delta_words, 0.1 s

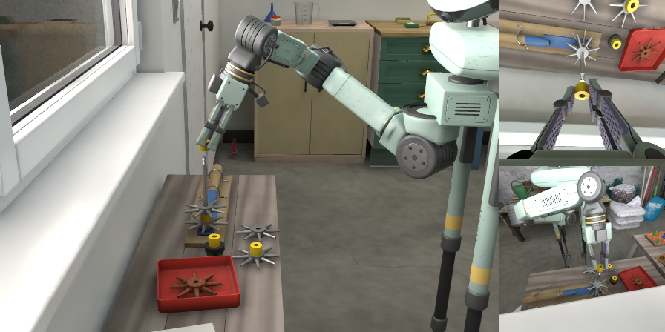R -91 404 1274, -43 90 -4, 10 0 -100, 23. Base. Camera 644, 0 35 94, 100 0 0

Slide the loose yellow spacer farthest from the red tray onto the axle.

R left 1 down 7 tipaway 0 close 6 B500500500
